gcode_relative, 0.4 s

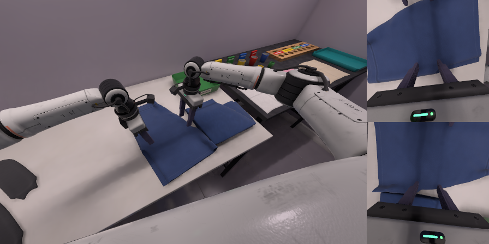R 517 -130 886, -4 13 -99, 96 26 -1, 62. L 466 59 887, 4 -14 -99, -96 -27 0, 62. Base. Head -15 52. Camera 143 -20 1360, 59 -16 -79, -26 -97 0

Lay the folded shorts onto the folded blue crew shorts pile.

T1 G91 G1 X8.1 Y40.1 Z0.8 A0.0 B0.4 C4.4 S62.2
T2 G91 G1 X-6.5 Y34.2 Z-0.6 A0.3 B0.3 C4.3 S61.9
M100 (base) 0.0 0.0 -4.1
